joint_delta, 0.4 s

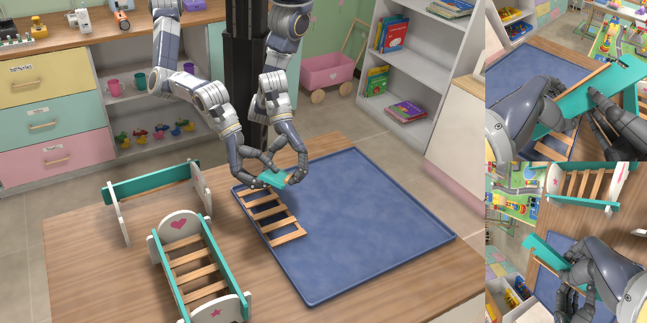R joints -28 62 -33 50 38 -58 113, 548 316 975, -7 95 -30, 66 -18 -73, 13, tips 15 31 124, 21 58 126, 4 61 126, -13 60 122, -27 64 109. L joints -28 19 42 119 -28 -87 77, 494 325 935, 65 -18 -73, -5 -98 19, 56, tips 15 -10 124, 21 -80 125, 4 -80 125, -12 -80 122, -27 -79 109. Torso joints 555. Base. Camera 1225 517 1609, -71 -29 -64, -37 93 -1

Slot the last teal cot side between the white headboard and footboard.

R500500500500500500500487t500504500i500496499m500490500r500491500l500491500 L500500500501500500500485t499487499i500506499m500503499r500502499l500501500
